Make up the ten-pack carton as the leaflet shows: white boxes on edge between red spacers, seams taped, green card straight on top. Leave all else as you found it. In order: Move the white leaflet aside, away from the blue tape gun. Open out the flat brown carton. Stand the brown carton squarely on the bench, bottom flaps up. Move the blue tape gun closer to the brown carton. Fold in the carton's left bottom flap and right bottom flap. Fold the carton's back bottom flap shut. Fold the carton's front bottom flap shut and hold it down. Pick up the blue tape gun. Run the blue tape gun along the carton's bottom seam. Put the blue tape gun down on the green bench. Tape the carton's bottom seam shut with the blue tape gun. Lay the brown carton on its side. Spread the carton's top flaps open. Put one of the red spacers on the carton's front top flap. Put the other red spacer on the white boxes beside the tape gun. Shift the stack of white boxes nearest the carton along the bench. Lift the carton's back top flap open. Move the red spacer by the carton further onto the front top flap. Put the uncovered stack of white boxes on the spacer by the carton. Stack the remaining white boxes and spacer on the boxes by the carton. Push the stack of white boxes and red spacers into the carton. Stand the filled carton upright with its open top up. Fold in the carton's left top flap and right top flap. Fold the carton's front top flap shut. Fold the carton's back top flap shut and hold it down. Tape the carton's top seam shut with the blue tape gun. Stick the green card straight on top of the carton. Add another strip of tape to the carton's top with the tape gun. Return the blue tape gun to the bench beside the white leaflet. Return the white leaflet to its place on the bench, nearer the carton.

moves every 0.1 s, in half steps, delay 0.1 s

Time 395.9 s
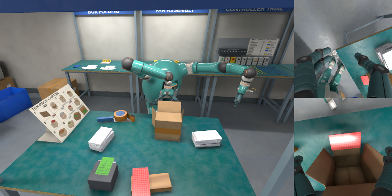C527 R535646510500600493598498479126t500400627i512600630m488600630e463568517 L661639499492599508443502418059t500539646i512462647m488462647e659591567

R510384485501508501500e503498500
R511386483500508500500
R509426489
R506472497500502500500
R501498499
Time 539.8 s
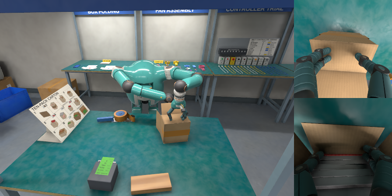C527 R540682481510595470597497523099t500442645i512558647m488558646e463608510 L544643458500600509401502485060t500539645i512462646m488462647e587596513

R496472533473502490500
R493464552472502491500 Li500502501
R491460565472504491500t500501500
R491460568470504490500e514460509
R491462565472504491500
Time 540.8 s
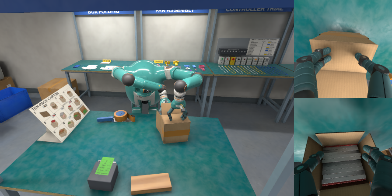C527 R538668500520573434597492522098t500442646i512558647m488557646e463595511 L544643458500600509401502485060t500539646i512462647m488462647e587595513

R484502507507482513500t500511500i500488500m500488500 L517492494500496508500t500501500
R467500518514462526500t500511500i500488500m500487500 L537468492497490520500
R459496524518450527500t500509500i500488500m500487500 L559466500491482537500i500499500
R457496528518446524500t500505500i500489500m500495500 L575486516488478548500t500499500
R456498527517444520500t500504500i500495500m500495500e432466491 L582506523487476555500
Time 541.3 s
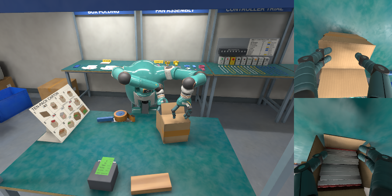C527 R532668503524581446590503544076t500452646i512546647m488545646e454590509 L551639457485599505403486478060t500540646i512464647m488462647e596595518

R456498524515444516500t500505500i500495500m500495500e431470493 L575518524486474556500
R455498520513442510500t500502500i500499500m500499500 L565532523487474555500
R452500514510440504500i500494500m500495500 L558540522487474555500
R449500505506440497500t500502500i500498500m500498500 L552548519486474554500
R448502498503440492500 L544558519486474554500
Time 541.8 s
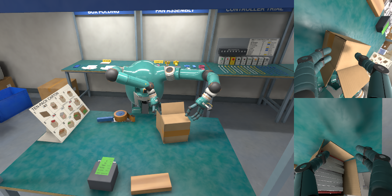C527 R518667510537589475547505588064t500457646i512538647m488539646e427584507 L571645464436574480435434462059t500539646i512463647m488462647e623601551

R449500494494442486500t500507500i500497500m500496500 L528566517487474555500
R449500488489444480500t500501500i500500499m500499500e404504519 L514574514487474555500
R455500483483448477500t500504500i500498500m500497500e414504524 L500584511487474552500
R462502476476452473500t500500499i500502500m500502500e425508524 L491586508487476549500
R472504466470456470500t500501500e440514519 L493562507491484534500
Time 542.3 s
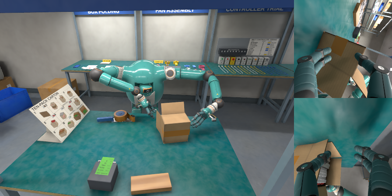C527 R506666508557581492502509600058t500461646i512536646m488536646e406585511 L576662467418537457479410462059t500539646i512463647m488462647e627610561

R483500455463462469500t500499500m500502500e457514517 L499520501496492513500
R493500442458470469500 L499500501
R503500426452476471500 L499500501
R513502414449482474500
R520500407446488477500
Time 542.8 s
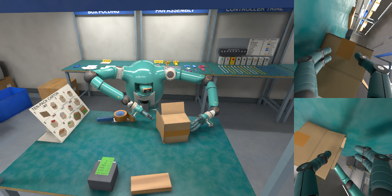C527 R503666494580559489477547585059t500461645i512537646m488538646e395592514 L575669468417523449496406465059t500539646i512463647m488462647e627620563

R523500404444494480500
R526500401441500483500
R523500401439506487500
R519500408443510491500
R512500441463508494500
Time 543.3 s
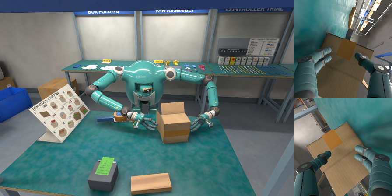C527 R510666467589532469484587547059t500461646i512538646m488538646e393622515 L575669468417523449496406465059t500539646i512463647m488462647e627620563

R506500477
R501498496
hold
R503500500
R518500499 L486500497500500503500
